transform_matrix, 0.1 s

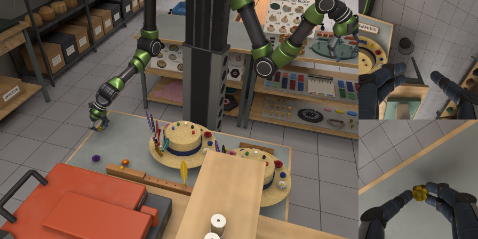R 491 -316 55, -7 -20 -98, -97 24 2, 18, tips 0 -17 145, 12 20 147, -12 17 146. L 86 691 548, 1 26 -97, -40 89 23, 40, tips 0 29 146, 12 -28 146, -12 -28 146. Base. Camera 1324 677 1086, -67 -40 -62, -51 86 -1
right matrix: -0.234 -0.970 -0.068 0.491 -0.948 0.243 -0.204 -0.316 0.215 0.017 -0.977 0.055; gripper: 0.018; thumb: 0.000 -0.017 0.145; index: 0.012 0.020 0.147; middle: -0.012 0.017 0.146
left matrix: -0.916 -0.402 0.009 0.086 -0.386 0.885 0.259 0.691 -0.112 0.234 -0.966 0.548; gripper: 0.040; thumb: 0.000 0.029 0.146; index: 0.012 -0.028 0.146; middle: -0.012 -0.028 0.146
base: 0.000 0.000 0.000

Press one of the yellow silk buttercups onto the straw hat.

right matrix: -0.161 -0.983 -0.083 0.447 -0.980 0.170 -0.104 -0.253 0.117 0.065 -0.991 0.075; gripper: 0.004; thumb: 0.000 -0.002 0.139; index: 0.012 0.005 0.142; middle: -0.012 0.005 0.142
left matrix: -0.916 -0.402 0.009 0.085 -0.386 0.886 0.258 0.691 -0.112 0.233 -0.966 0.548; gripper: 0.039; middle: -0.012 -0.028 0.147
